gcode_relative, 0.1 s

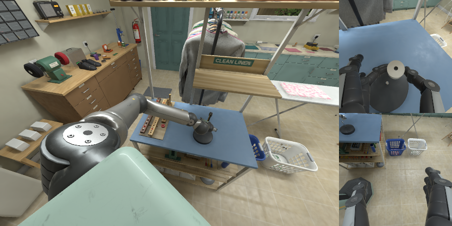R 309 -574 1180, 63 27 -73, 49 -86 11, 126, tips 0 -75 145, 23 74 147, 0 74 147, -23 74 147. L 678 175 962, 75 0 -66, 4 -100 5, 30, tips 0 25 145, 23 -78 145, 0 -22 146, -23 -78 145. Base. Head 42 46. Camera 113 52 1614, 52 47 -72, 67 -74 0

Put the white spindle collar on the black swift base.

T2 G91 G1 X0.8 Y1.7 Z-0.3 A0.0 B0.0 C0.0 S14.2
